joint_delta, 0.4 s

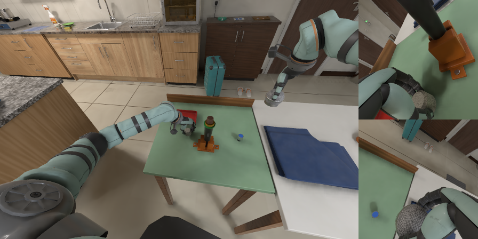R joints 110 36 -94 51 -105 94 -159, 633 -118 271, -40 9 -91, 89 -20 -41, 50, tips 14 7 105, 19 70 105, 3 70 105. L joints 42 45 -38 89 78 -64 10, 553 188 23, 0 0 -100, -73 68 0, 29, tips 13 -19 104, 18 -60 105, 3 -61 105. Torso joints 239. Base. Camera 141 34 584, 62 30 -73, 39 -92 -5

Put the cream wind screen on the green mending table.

R500499500499500500499485t502525496i499483497m500492498 L499498499496497504497486t501490498i500507498m500504499 B500500500
